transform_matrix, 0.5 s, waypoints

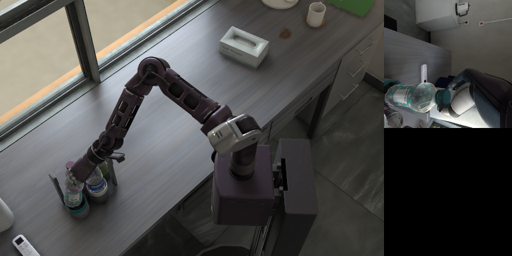R 584 -134 290, 63 -22 -75, 32 95 -1, 17, tips 12 19 104, 13 58 105, 6 37 53, -9 36 47, -18 35 43. Base. Camera 161 690 1747, 2 -58 -81, -100 -3 0
matrix: -0.708 0.323 0.628 0.584 0.238 0.946 -0.219 -0.134 -0.665 -0.006 -0.747 0.290; gripper: 0.017; thumb: 0.012 0.019 0.104; index: 0.013 0.058 0.105; middle: 0.006 0.037 0.053; ring: -0.009 0.036 0.047; little: -0.018 0.035 0.043
base: 0.000 0.000 0.000

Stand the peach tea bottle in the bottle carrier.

matrix: -0.708 0.323 0.628 0.578 0.237 0.947 -0.219 -0.133 -0.665 -0.006 -0.747 0.282; gripper: 0.001; thumb: 0.013 0.029 0.102; index: 0.014 0.048 0.103; middle: 0.006 0.037 0.054
